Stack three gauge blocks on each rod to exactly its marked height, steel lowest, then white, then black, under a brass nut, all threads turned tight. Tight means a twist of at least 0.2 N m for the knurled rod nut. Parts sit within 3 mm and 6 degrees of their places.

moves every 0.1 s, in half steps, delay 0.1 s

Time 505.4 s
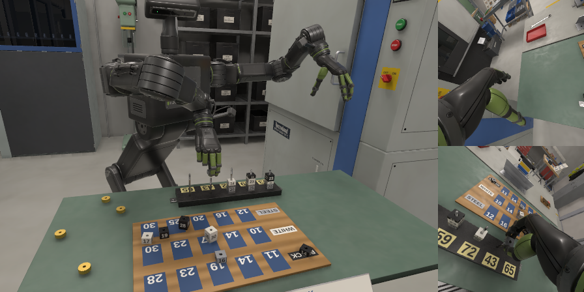C520 R497594449500600500526500403019t515529624i523563625m506564625r490543556l478542551e467517407 L599536488500600500429500570096t515512623i521394624m504394625r487393622l472396602e572522573

R497506501500504500500
R496516500500508500500
R496518498
R498516499
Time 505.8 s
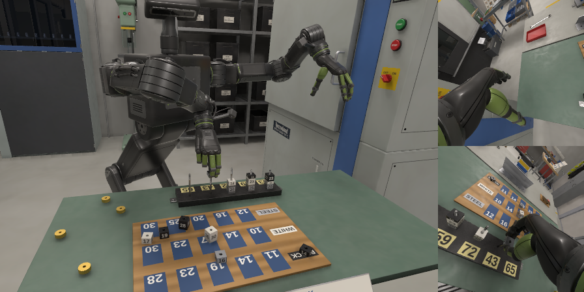C520 R497596449500600500523500403019t515529624i523563625m506564625r490543556l478542551e468519408 L599536488500600500429500570096t515512623i521394624m504394625r487393622l472396602e572522573

R498526499501502498500
R497538501i499490496
R497550501
R497554501
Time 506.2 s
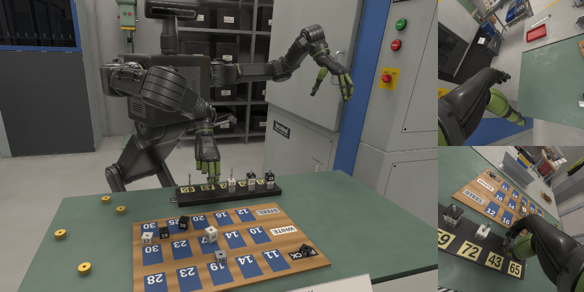C520 R497603449500600500522500402019t514529624i523562625m506564625r490543556l478542551e469526408 L599536488500600500429500570096t515512623i521394624m504394625r487393622l472396602e572522573

R497542501
R498524499t502513497i499493498m500494498
Rt501504499i500498499m500498499
R497500501t500499500i500501500m500501500
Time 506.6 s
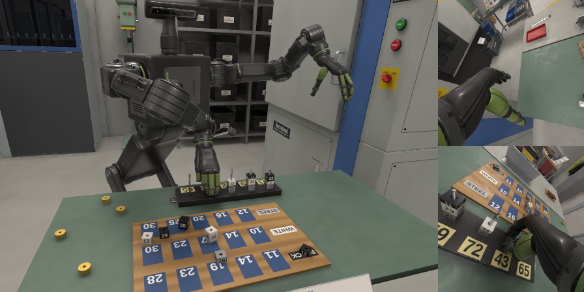C520 R497611449500600500522500402019t514529624i524562625m506564625r490543556l478542551e470531409 L599536488500600500429500570096t515512623i521394624m504394625r487393622l472396602e572522573

Rt500497500i500503500m500503500
Rt500495500i500505500m500505500
Rt500494500i500507500m500507500r500498504l500498503
Rt501496500m500505500r500499504l501497505
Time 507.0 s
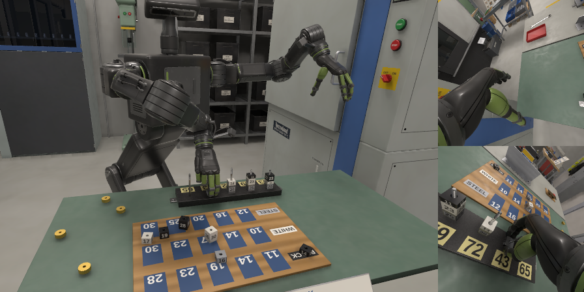C520 R497611449500600500522500402027t514525624i524566625m506568625r490543556l478542551e470531409 L599536488500600500429500570096t515512623i521394624m504394625r487393622l472396602e572522573

Rt501499500r500498507l501498506
hold
Rr500500503l500500504
Rr500500502l500500502
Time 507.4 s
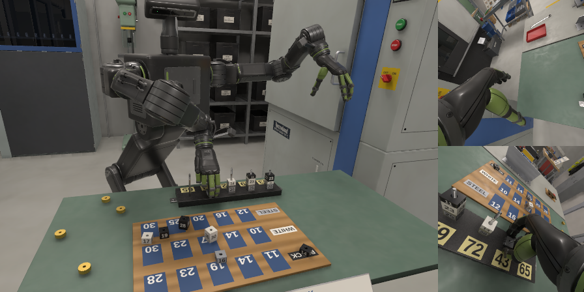C520 R497611449500600500522500402034t515522624i524571625m506572625r490541562l479540557e470531409 L599536488500600500429500570096t515512623i521394624m504394625r487393622l472396602e572522573

Rr500500502l500500502
hold
Rr500500502
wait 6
R496484498
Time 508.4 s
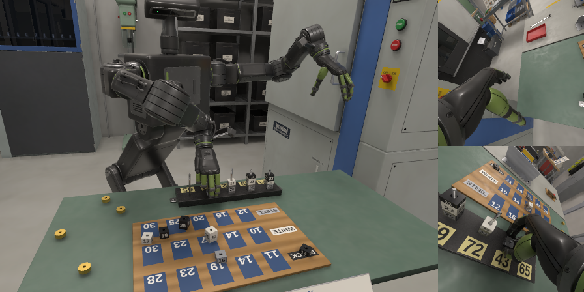C520 R497611449500600500522500402033t515523624i524571625m506572625r490541566l478540559e470531409 L599536488500600500429500570096t515512623i521394624m504394625r487393622l472396602e572522573

R496466498
R491440491498502499500
R483424480498504499500
R467432459500506500500
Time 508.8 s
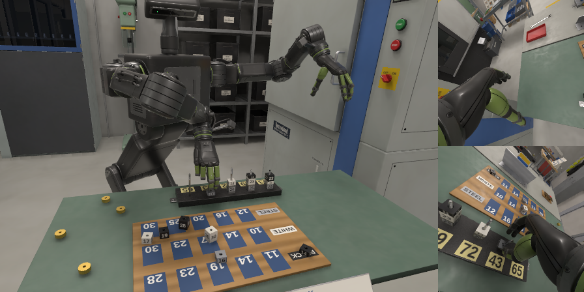C520 R496602447501600500521500402033t515523624i524571625m506572625r490541566l478540559e468527407 L599536488500600500429500570096t515512623i521394624m504394625r487393622l472396602e572522573

R454450440500508500500
R445472426500508500500
R441492420500508500500e392474456
R440506417499508502500
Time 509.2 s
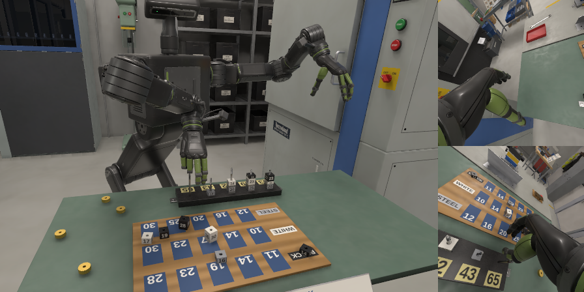C520 R484593431501600500515500401033t515523624i524571625m506572625r490541566l478540559e445517396 L598536488500600500429500570096t515512623i521394624m504394625r487393622l472396602e572522573

R441514420499508502500
R441520420500510500500
R443524421500510500500
R442528423498508499500e379534501
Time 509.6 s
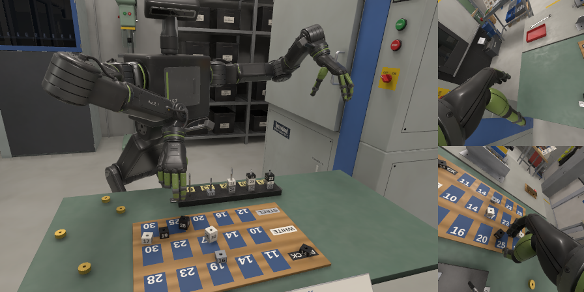C520 R474597416500600500509500400033t515523624i524571625m506572625r490541566l478540559e426517392 L599536488500600500429500570096t515512623i521394624m504394625r487393622l472396602e572522573

R444530424498508499500e373548509
R445532426500508500500e384546519
R448530430500508500500e409528522
R461522448498506499500e441512520
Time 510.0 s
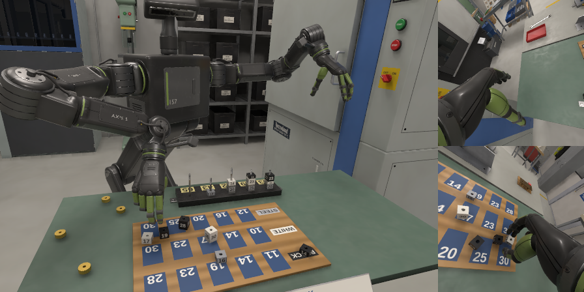C520 R462604399500600501503501400033t515523624i524571625m506572625r490541566l478540559e399525394 L598536488500600500429500570096t515512623i521394624m504394625r487393622l472396602e572522573

R476514468498504499500
R488506488
hold
hold
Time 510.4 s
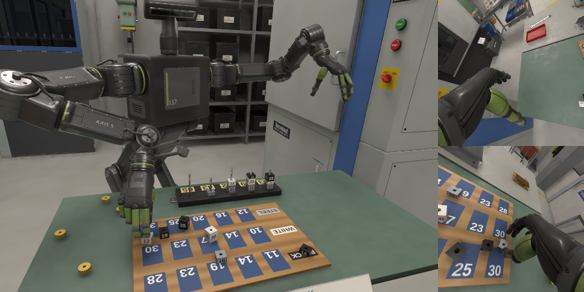C520 R457607393500600500501500400033t515523624i524571625m506572625r490541566l478540559e390527397 L598536488500600500429500570096t515512623i521394624m504394625r487393622l472396602e572522573

R500498500
hold
R499502502
R500512504
R502520505e510516498
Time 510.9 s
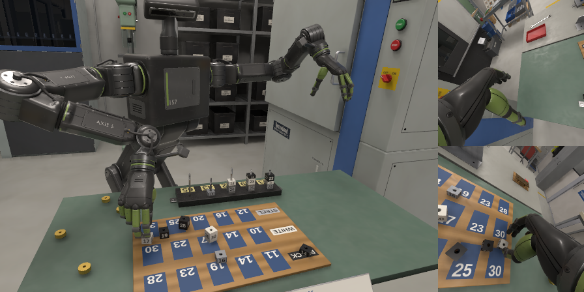C520 R457608393500600500501500400033t515523624i524571625m506572625r490541566l478540559e391527397 L598536488500600500429500570096t515512623i521394624m504394625r487393622l472396602e572522573

R502526505e508520497
R500526504t500510500i500490500m500490500e508516497
R499522502t500503500i500499500m500498500r500500499
R499512502t500503500i500498500m500497500r500499500
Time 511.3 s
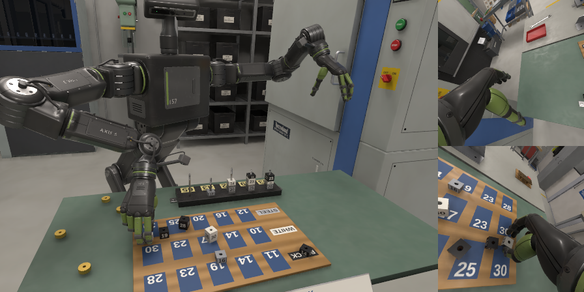C520 R458614394500600500501500400025t515527624i524567625m506567625r490541566l478540559e393531396 L598536488500600500429500570096t515512623i521394624m504394625r487393622l472396602e572522573

R497504501i499500500m500499500
Rt501507499i499494500m500494499r500500499l501500499
Rt501514496i499491498m500492497r500500497l501500497
Rt500501500i500496500m500499500r500501500l500499500
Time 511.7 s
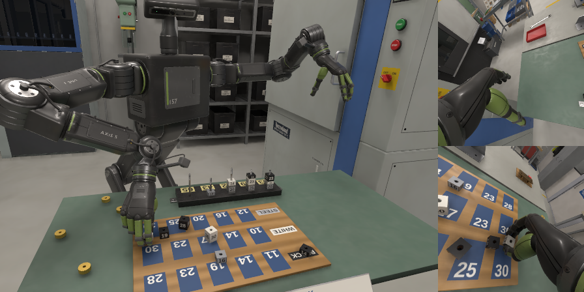C520 R458615394500600500501500400021t515529624i523565625m506565625r490540565l479540559e393532396 L598536488500600500429500570096t515512623i521394624m504394625r487393622l472396602e572522573

Rt500504499i500499499m500498499r500500501
Rt501511497i499496498m499495498r500501499l500500499
Rt502518495i499493498m499492497r500500497
Rl501501497
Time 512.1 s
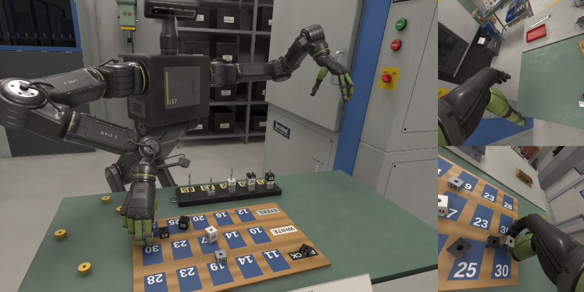C520 R458615394500600500501500400020t515529624i523564625m506564625r490541564l478539558e393532396 L598536488500600500429500570096t515512623i521394624m504394625r487393622l472396602e572522573

R501498503i499492498m500492497r500500497l501501498
Ri499491497m500491497r500500497l501501498
Rl500500498
Rt501516495r500500497l500500498
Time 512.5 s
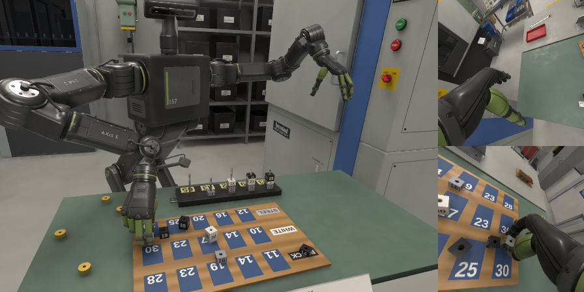C520 R458615394500600500501500400019t516530624i523564625m506564625r490541561l479540555e394532396 L598536488500600500429500570096t515512623i521394624m504394625r487393622l472396602e572522573

hold
R499494502i499492498r500501497l500501498
R499484502
R503470508
R518456531500496500500r499501499l500501499
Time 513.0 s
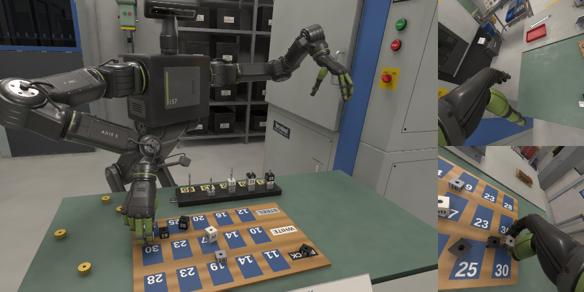C520 R458613394500600500501500400019t515530624i523564625m506564625r490541557l478541552e393531396 L598536488500600500429500570096t515512623i521394624m504394625r487393622l472396602e572522573

R536448553500492500500
R548450570500490500500e574490481
R555456578500490500500r500501499e594488477
R556462581500488500500
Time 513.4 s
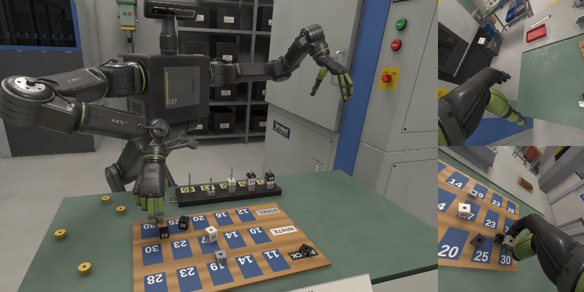C520 R465604404501600500505500400019t516530624i523564625m506564625r490542557l478542551e401529393 L598536488500600500429500570096t515512623i521394624m504394625r487393622l472396602e572522573

R558466582500488500500
R557470584500490500500
R556472585502490501500e633488514
R558476586502488501500e639458526 Le500500500
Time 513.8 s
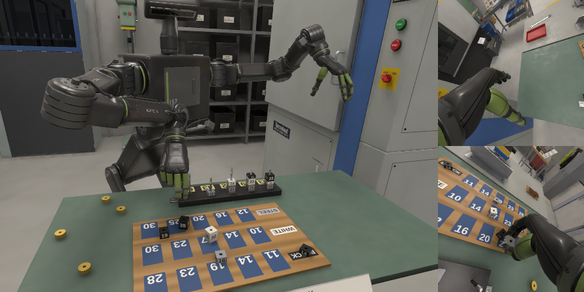C520 R478596422501600499514499401019t516530624i523564625m506564625r490543556l478542551e426530392 L599536488500600500429500570096t515512623i521394624m504394625r487393622l472396602e572522573

R559478584500488500500e640440542
R557484584500488500500e627446553
R553490579500490500500e610454558
R537500556500492500500e575476548
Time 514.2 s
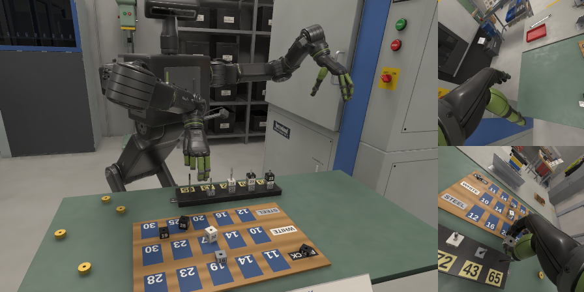C520 R492592442500600499523499403019t516530624i523564625m506564625r490543556l478542551e462517404 L599537488500600500429500570096t515512623i521394624m504394625r487393622l472396602e572522573

R522508533e540500526
R509508513503498499500e515506510
hold
hold
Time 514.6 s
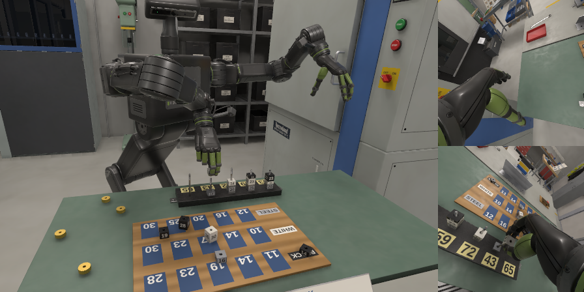C520 R497593449500600500526500403019t516530624i523564625m506564625r490543556l478542551e467517407 L599536488500600500429500570096t515512623i521394624m504394625r487393622l472396602e573522573

hold
R496506503500494500500
R495514502500490500500
R496516500
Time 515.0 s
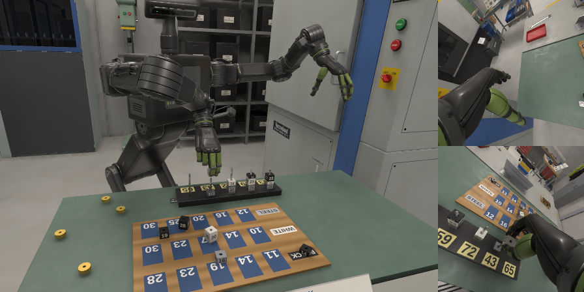C520 R497594449500600500527500404019t516530624i523564625m506564625r490543556l478542551e467518407 L599536488500600500429500570096t515512623i521394624m504394625r487393622l472396602e572522573

R496514500500498500500
R497520501
R498530499
R497542501
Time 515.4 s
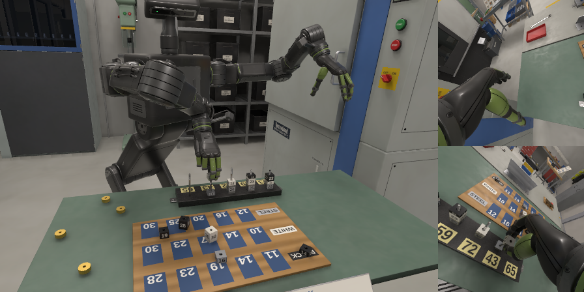C520 R497598449500600500530500405019t515530624i523564625m506564625r490543556l478542551e468520407 L599536488500600500429500570096t515512623i521394624m504394625r487393622l472396602e572522573

R496546500
R497534501
R497520501t500512497i499494499m500494498
Rt500504499i500498499m500498499e498512499
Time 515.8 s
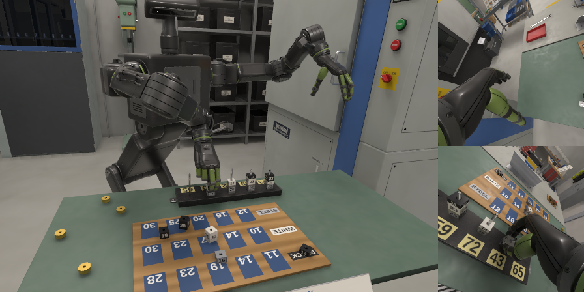C520 R497608449500600500530500405019t515530624i523564625m506564625r490543556l478542551e469528408 L599536488500600500429500570096t515512623i521394624m504394625r487393622l472396602e572522573

Rt500499500i500501500m500501500
Rt500497500i500503500m500503500
Rt500495500i500505500m500505500
Rt500494500i500506500m500506500r500500503l501498502
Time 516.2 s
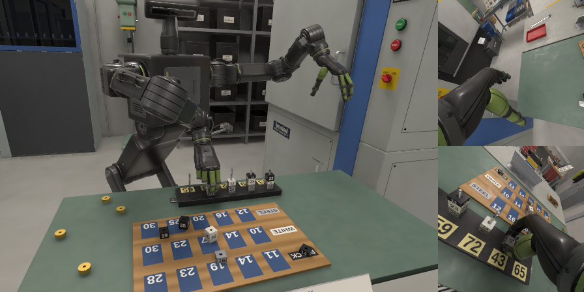C520 R497608449500600500530500405022t515528624i523566625m506566625r490543556l478542551e469529408 L599536488500600500429500570096t515512623i521394624m504394625r487393622l472396602e572522573

Ri500504500r500499504l500499503
Rm500502500r500498507l501498506
Rr500499504
Rr500501504l500500503
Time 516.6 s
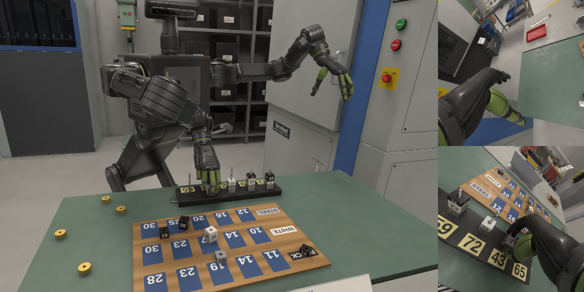C520 R496608449500600500530500405034t515523624i523571625m506572625r490541561l479540556e469529408 L599536488500600500429500570096t515512623i521394624m504394625r487393622l472396602e572522573

Rr500500502l500500502
Rr500500502l500500502
hold
Rr500499501
Rr500499501
R498496499
R498482499
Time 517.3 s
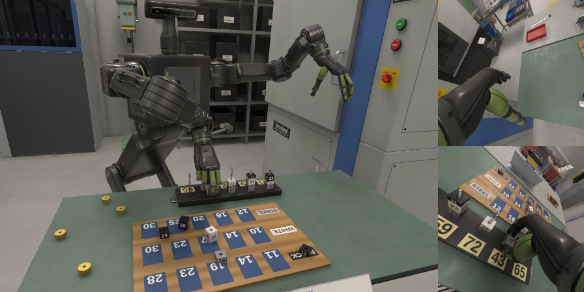C520 R496608449500600500530500405034t515523624i523571625m506572625r490541565l478540559e469529408 L599536488500600500429500570096t515512623i521394624m504394625r487393622l472396602e572522573

R498462499
R503442495500498500500
R512432486500494500500
R534444463500488500500
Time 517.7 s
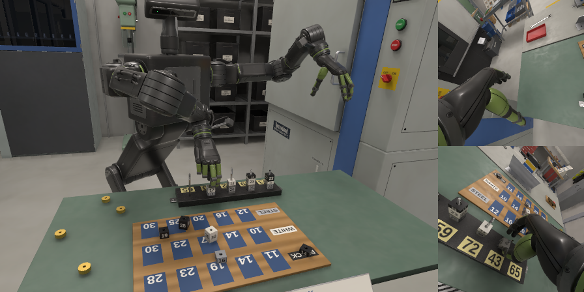C520 R498599448500600500531500405034t515523624i523571625m506572625r490540566l478540559e466521406 L599536488500600500429500570096t515512623i521394624m504394625r487393622l472396602e572522573

R556464440500484500500e457452479
R567484426500482500500e457466479
R572496422500480500500e462486482
R574504422499478497500e473498487
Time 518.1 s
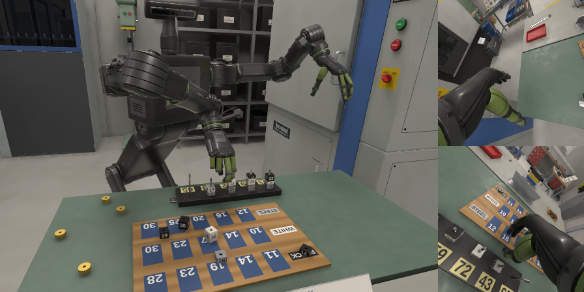C520 R508593437499600500541500409034t515523624i523571625m506572625r490540566l478540559e458514402 L599536488500600500429500570096t515512623i521394624m504394625r487393622l472396602e572522573

R573512424499480497500e481506489
R573516424500480500500e492514494
R574520422500480500500e501516498
R573522424499480497500e508518502
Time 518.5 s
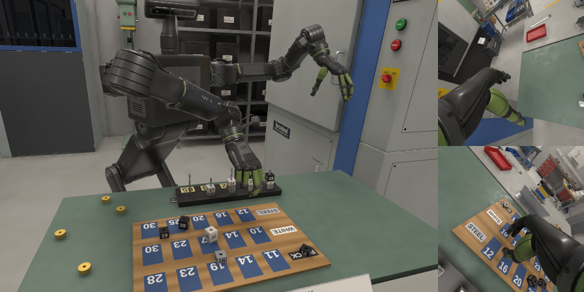C520 R525595420499600500555501416034t515523624i523571625m506572625r490540566l478540559e454515400 L599537488500600500429500570096t515512623i521394624m504394625r487393622l472396602e572522573

R572522426499480497500e513522504
R570526425500480500500e521528508
R572526426500480500500e533536514
R571528428499480497500e540538519
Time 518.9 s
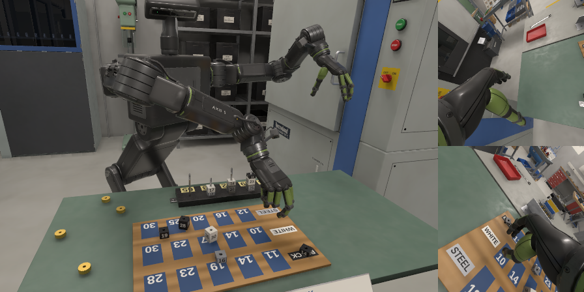C520 R543601401499600500568501427034t515523624i523571625m506572625r490540566l478540559e459521402 L599536488500600500429500570096t515512623i521394624m504394625r487393622l472396602e572522573

R566528434499480497500
R549520450501484498500
R531512468501490498500
R513508486
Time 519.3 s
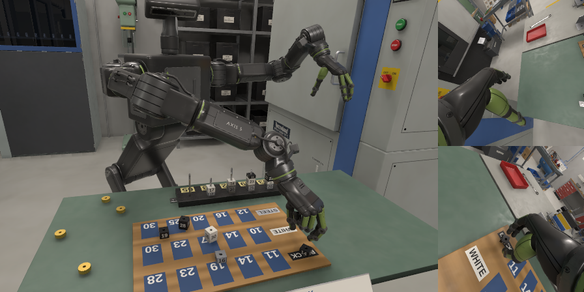C520 R555606389500600500577500436034t515523624i523571625m506572625r490540566l478540559e465527405 L599537488500600500429500570096t515512623i521394624m504394625r487393622l472396602e572522573

hold
hold
R497498501
R498500499
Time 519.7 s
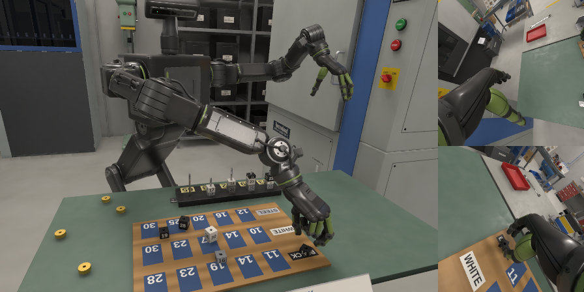C520 R557607387500600500578500437034t515523624i523571625m506572625r490540566l478540559e466529406 L599536488500600500429500570096t515512623i521394624m504394625r487393622l472396602e572522573

R497510496
R497520496
R497528496500498500500
R497530496t500505500i500495500m500494500
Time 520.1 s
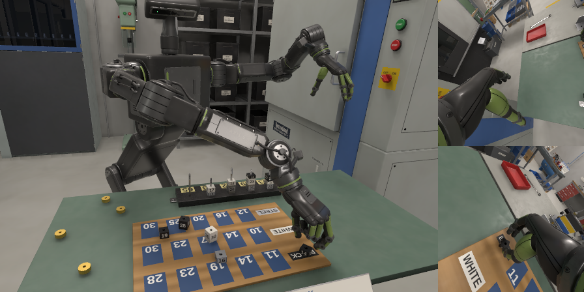C520 R557609386500600500578500437034t515523624i523571625m506572625r490540566l478540559e467531407 L599536488500600500429500570096t515512623i521394624m504394625r487393622l472396602e572522573

R496526498t500501500i500499500m500499500
R496520500t500507499i500497499m500497499r500500499l500500499
R496510498t500503500i500495500m500495500r500500501l500499501
Ri500496500m500495500
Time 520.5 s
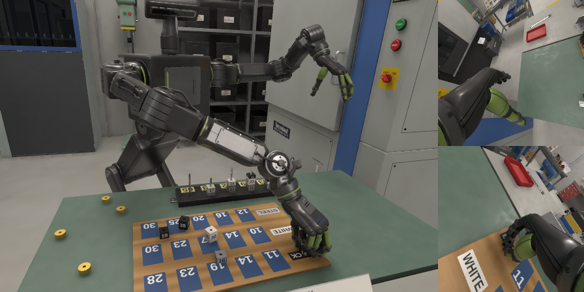C520 R557615386500600500579500438028t515525624i523569625m506569625r490540565l478540559e468535408 L599536488500600500429500570096t515512623i521394624m504394625r487393622l472396602e572522573

Rt500502501r500500501
Rt500503500i500496500m500496500
Rt500501500i500499500m500499500
Rt500509498i500496499m500496498r500500498l501501498
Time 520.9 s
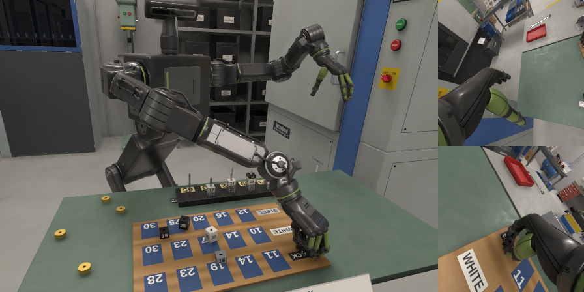C520 R557616386500600500579500438022t515527625i523564625m507564626r490540566l478539560e468536408 L599536488500600500429500570096t515512623i521394624m504394625r487393622l472396602e572522573

R497500501t501516495i499494498m499493497r500500497
R496488503t501518495i499493498m499492497l501501497
R493474505500502500500t502519494i499492498m499491497r500500497l501500497e494476495
R473460523498506499500r500500497e480456481
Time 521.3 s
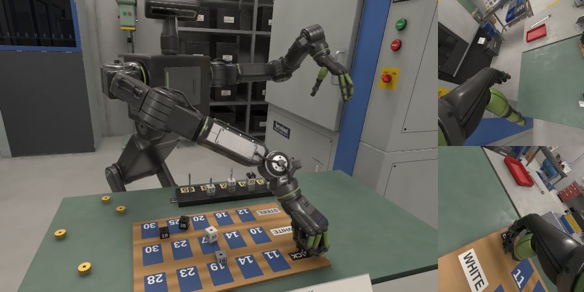C520 R557614386500600500578500438019t515529624i523563625m506563625r490540564l479540557e468535408 L599537488500600500429500570096t515512623i521394624m504394625r487393622l472396602e572522573

R454452544498512499500r500500497l500500498e468448473
R441454558500518500500t501517495r500500497l500500498e463452475
R434460566500520500500e465456481
R433466569500520500500i499491497r500501497l500501498e471462486
